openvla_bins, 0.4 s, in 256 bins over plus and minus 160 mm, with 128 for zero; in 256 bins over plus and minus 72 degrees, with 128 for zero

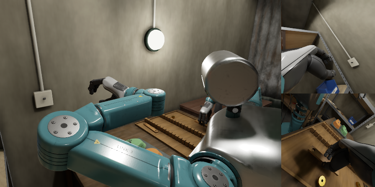R 410 193 1266, -3 96 29, -80 16 -58, 17, tips 16 30 124, 24 62 125, 6 62 125. L -151 10 698, -70 39 60, 57 81 15, 31, tips 15 -24 124, 24 -70 125, 6 -70 125. Base. Camera 614, 0 -95 -30

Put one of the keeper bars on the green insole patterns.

78 102 67 127 103 120 6 128 128 128 128 128 128 128 128 128 128 128 128 128 128 128 84 128 128 128 128 128 128 128 128 128 128 128 128
